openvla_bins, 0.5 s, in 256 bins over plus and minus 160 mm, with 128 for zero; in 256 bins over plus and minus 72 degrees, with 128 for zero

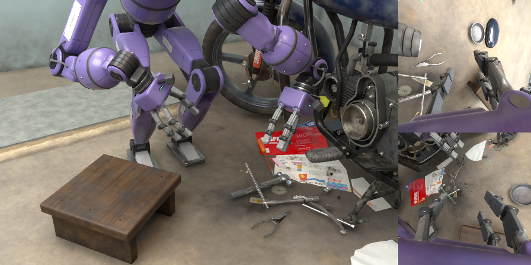R -35 -32 1284, 69 61 38, -38 76 -52, 81. L 246 31 1323, -40 92 1, -59 -25 -77, 54. Camera 998, 0 -88 -48

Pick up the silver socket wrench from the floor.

104 133 163 152 137 140 134 131 158 197 158 83 115 108
